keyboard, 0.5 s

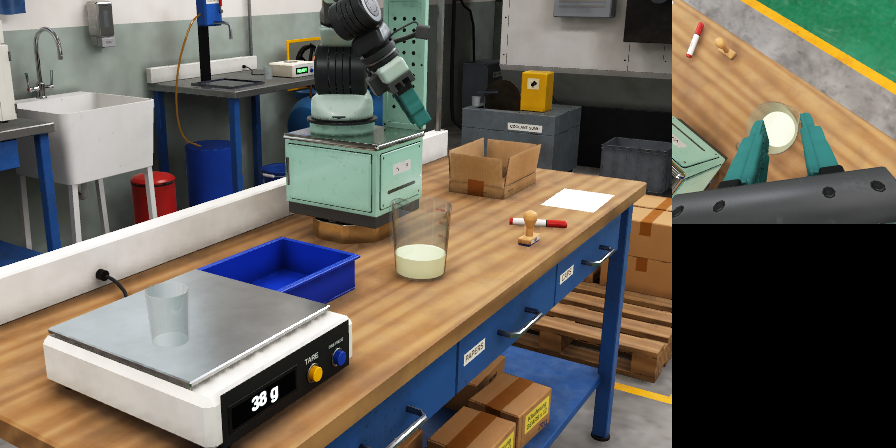R 153 247 1486, 53 84 7, 17 -2 -98, 35. Camera 574, 0 29 96, 100 1 0

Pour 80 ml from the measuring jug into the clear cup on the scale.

> a59 f84 w48 i4 q12 l15
